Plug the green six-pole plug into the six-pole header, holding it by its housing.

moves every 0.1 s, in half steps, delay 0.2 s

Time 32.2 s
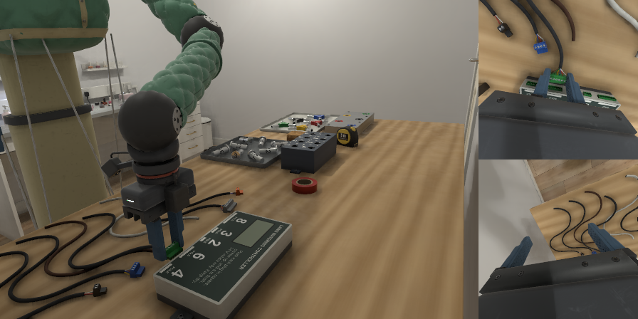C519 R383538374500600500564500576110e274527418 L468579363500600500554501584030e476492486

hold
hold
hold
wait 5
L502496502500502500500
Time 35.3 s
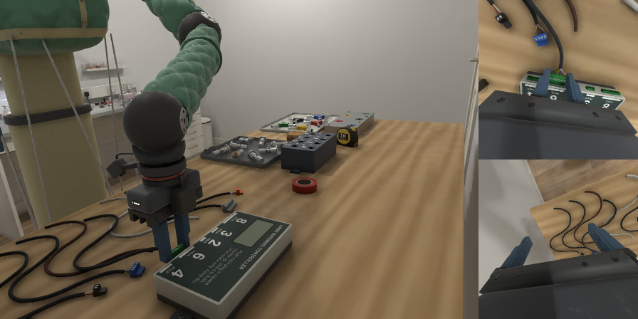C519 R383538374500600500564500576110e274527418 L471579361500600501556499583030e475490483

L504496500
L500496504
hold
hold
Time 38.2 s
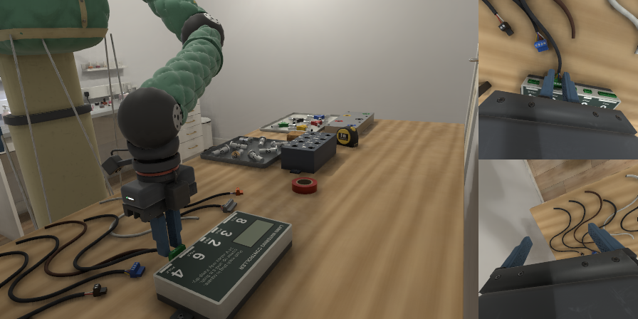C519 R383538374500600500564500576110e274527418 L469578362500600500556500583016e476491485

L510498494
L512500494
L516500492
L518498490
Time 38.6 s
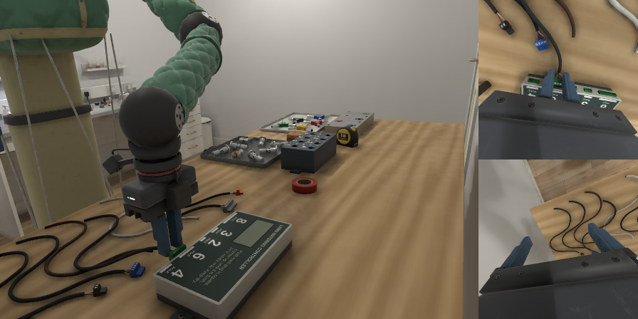C519 R383538374500600500564500576110e274527418 L469577362499600501556500583016e476490484

L520498490
L500498502498500498500
L498498504
hold
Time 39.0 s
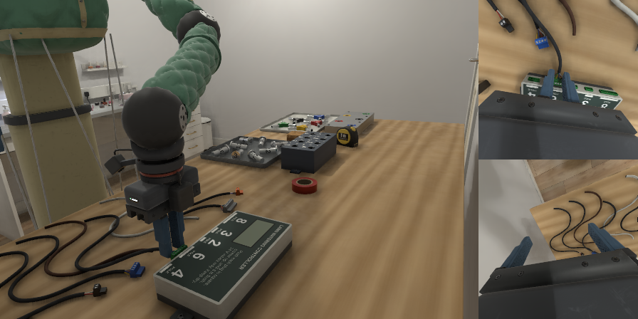C519 R384538374500600500564500576110e274527418 L469578362498600502555500583016e475490483

hold
hold
L500494504
L500496504498502498500
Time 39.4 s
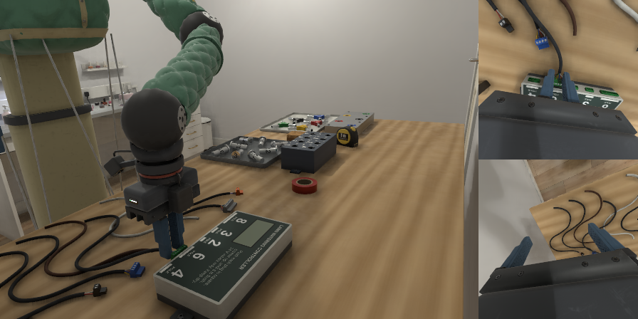C519 R384538374500600500564500576110e274527418 L469578361499600501556500583016e476490484

L496496504
L494496506498500498523
hold
hold
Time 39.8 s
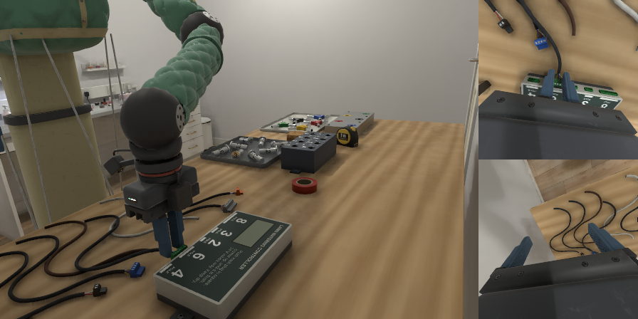C519 R383538374500600500564500576110e274527418 L469578362500600500556500583016e477490485

hold
L502498502
L508502498
L512504494
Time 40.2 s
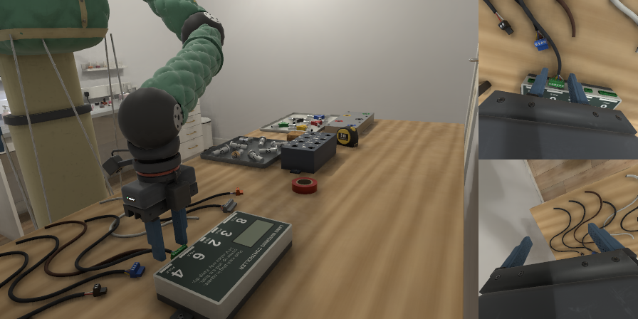C519 R383538374500600500564500576110e274527418 L469578362500600500556500583039e477490485

L510502496
hold
L502496504
L502496504500500500461
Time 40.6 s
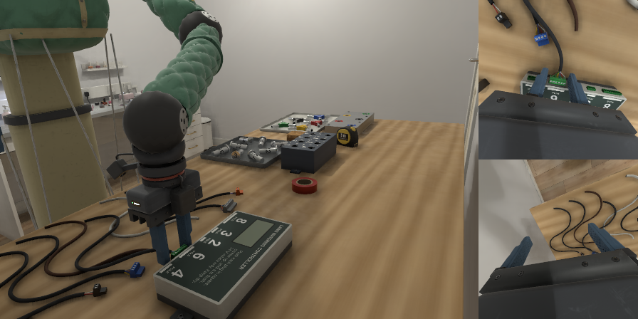C519 R383538374500600500564500576110e274527418 L471579360500600500556500583039e475490483

hold
hold
hold
hold
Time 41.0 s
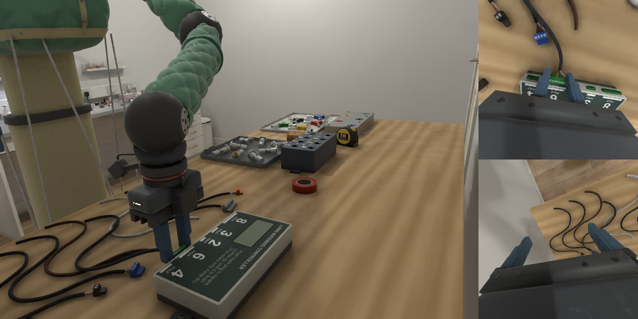C519 R383538374500600500564500576110e274527418 L471579361500600500556500583030e475490483

L498496504
L496496506
hold
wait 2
L498494504500500500500
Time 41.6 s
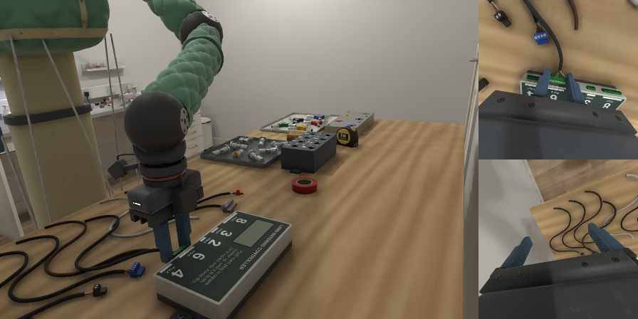C519 R384538374500600500564500576110e274527418 L471579361501600500556500583030e476490484

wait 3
L498494504500500500512
hold
hold
L500496504
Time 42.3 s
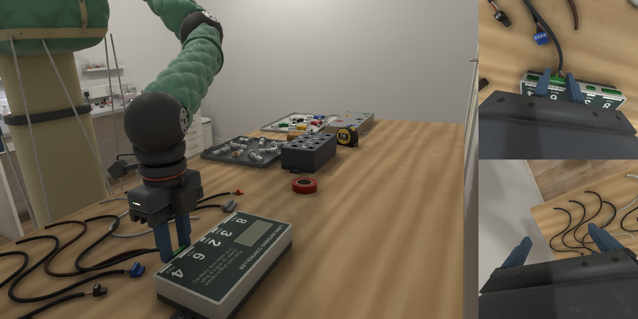C519 R383538374500600500564500576110e274527418 L471579361501600500556500583038e476490484

L500496502
L496486504
L492470506500500502513
L490448510
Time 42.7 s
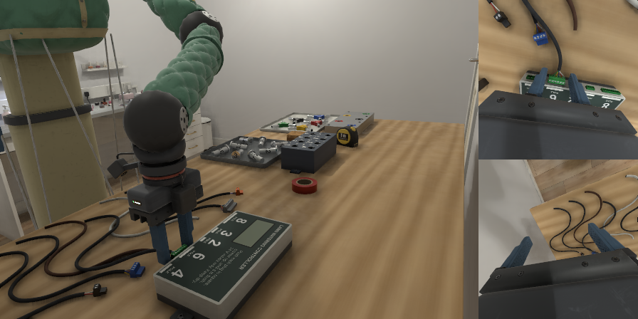C519 R383538374500600500564500576110e274527418 L471578361501600500556500583042e476490484

L486432512500500500517
L482424516
L476428516500500500508
L478442516e508492500
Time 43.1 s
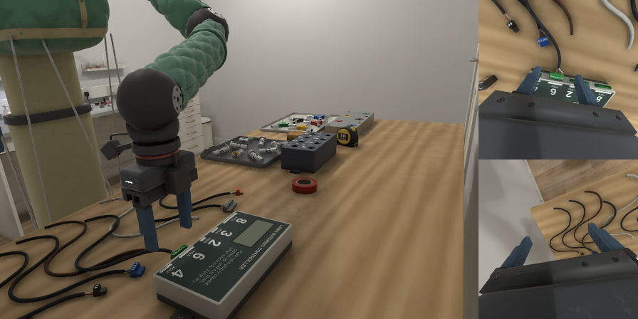C519 R383538374500600500564500576110e274527418 L468567362501600500556500583072e483487487

L484458512e500496496
L490476508e494498492
hold
hold
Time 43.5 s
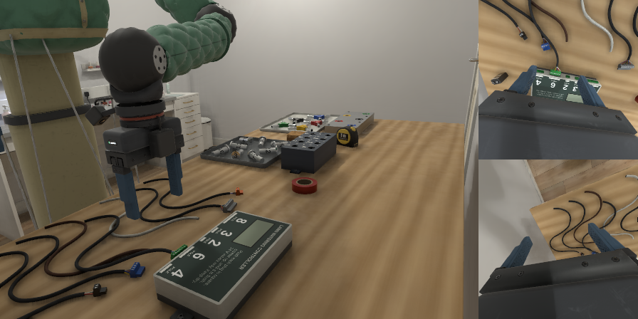C519 R383538374500600500564500576110e274527418 L464556365501600500556500583080e486485490

hold
hold
hold
hold
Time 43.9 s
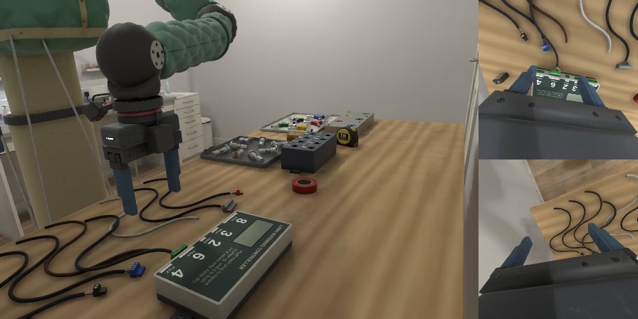C519 R384538374500600500564500576110e274527418 L464556365500600500556500583080e485485490

hold
hold
hold
hold
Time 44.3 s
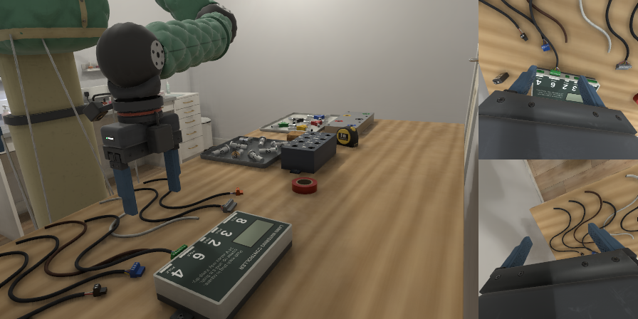C519 R383538374500600500564500576110e274527418 L464556365500600500556500583080e485485490

done
